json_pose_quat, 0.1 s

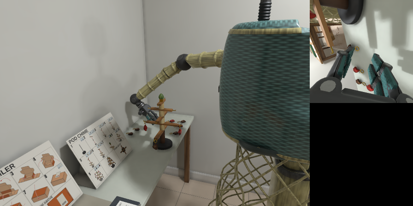R 741 -416 103, -69 -6 -72, 68 -40 -62, 47. Base. Camera 49 1016 803, 41 -85 -33, -91 -42 -4
{"arm": {"position": [0.741, -0.416, 0.103], "rotation": [0.180, -0.769, -0.520, 0.326], "gripper": 0.047}, "base": [0.000, 0.000, 0.000]}

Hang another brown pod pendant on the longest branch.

{"arm": {"position": [0.720, -0.432, 0.093], "rotation": [0.157, -0.822, -0.406, 0.368]}}
